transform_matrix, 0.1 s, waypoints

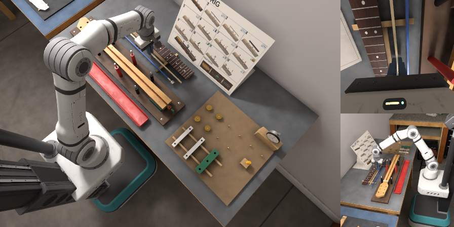R 589 148 22, 0 0 -100, -100 3 0, 5. Camera 251 -363 891, 20 23 -95, 72 -70 -2
matrix: -0.029 -1.000 0.002 0.589 -1.000 0.029 -0.001 0.148 0.001 -0.002 -1.000 0.022; gripper: 0.005

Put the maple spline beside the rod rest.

matrix: -0.022 -1.000 -0.002 0.589 -1.000 0.022 0.005 0.148 -0.005 0.002 -1.000 0.022; gripper: 0.017
